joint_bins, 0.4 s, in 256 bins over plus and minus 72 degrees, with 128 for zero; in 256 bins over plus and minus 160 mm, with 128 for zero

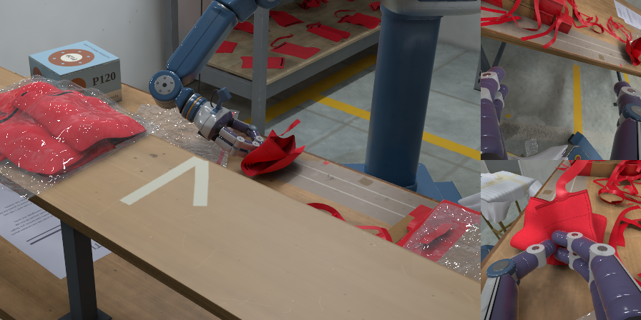R joints 91 52 39 60 -91 -46, 563 -500 794, 47 79 -38, 87 -50 3, 0, tips 0 -14 144, 12 -2 145, -12 -1 144. L joints 135 -5 101 99 -45 -25, 642 36 911, 43 -70 -57, -66 -68 33, 126, tips 0 75 145, 12 -74 147, -12 -74 147. Torso joints 635. Camera 2009 -676 1598, -87 8 -49, 9 100 2

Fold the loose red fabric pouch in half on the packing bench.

126 129 125 127 127 128 0 128 128 128 128 128 128 128 128 128 128 128 128 128 128 128 255 128 128 128 128 128 128 128 128 128 128
